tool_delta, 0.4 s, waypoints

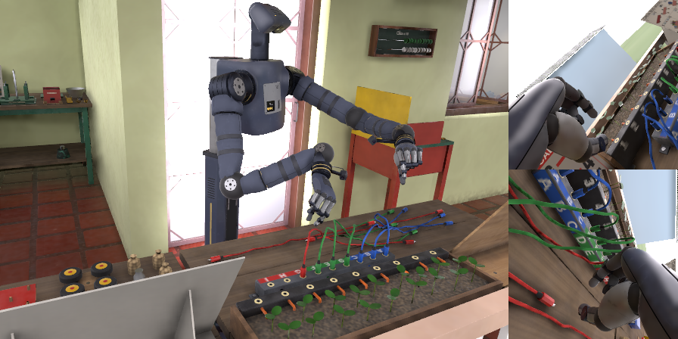R 202 528 1109, -44 86 -26, 38 -8 -92, 15, tips 15 26 125, 15 68 126, 6 44 74, -10 40 66, -21 39 59. L 466 395 1145, -6 77 -64, 27 63 73, 15, tips 15 -26 124, 15 -68 125, 7 -44 74, -10 -40 66, -22 -39 60. Base. Camera 611, 1 32 95, 100 -4 0

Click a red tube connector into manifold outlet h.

R528487522499471497499t500500500i499500500m500500500r500500500l500500500 L500500500500500500501t500500500i500500500m500500500r500501500l500500500 B500500500
